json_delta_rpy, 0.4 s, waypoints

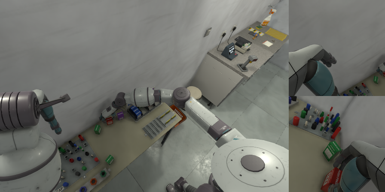R 845 152 72, 2 2 -100, 28 96 3, 49, tips 22 23 154, 34 92 155, 9 92 155. L 681 423 686, 0 0 -100, -100 0 0, 119, tips 21 14 152, 30 -130 154, 6 -130 154. Base. Camera 280 344 1197, 41 -42 -81, -63 -77 8

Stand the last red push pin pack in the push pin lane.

{"right": {"position": {"x": 0.1, "y": -0.1, "z": 8.5}, "grip": 0.27, "thumb": {"thumb_x": 0.7, "thumb_y": 12.0, "thumb_z": -2.6}, "index": {"index_x": -0.4, "index_y": -6.9, "index_z": -1.4}, "middle": {"middle_x": 0.0, "middle_y": -5.8, "middle_z": -2.3}}, "left": {"position": {"x": 0.1, "y": 0.0, "z": -0.1}, "rotation": {"roll": 0.2, "pitch": 0.1, "yaw": 0.0}}, "base": {"forward": 0.2, "left": 0.1, "turn_left": 0.0}}
